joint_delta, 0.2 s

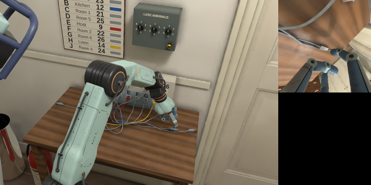R joints 18 20 91 -28 48 82, 505 -267 54, 5 -45 -89, 13 -88 45, 37, tips 0 25 111, 23 13 147, -23 14 147. Torso joints 83. Base. Camera -409 -289 843, 80 17 -57, 24 -97 6

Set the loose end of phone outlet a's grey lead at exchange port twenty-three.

R492505491492514534499t500500500i500500500m500500500 B500500500
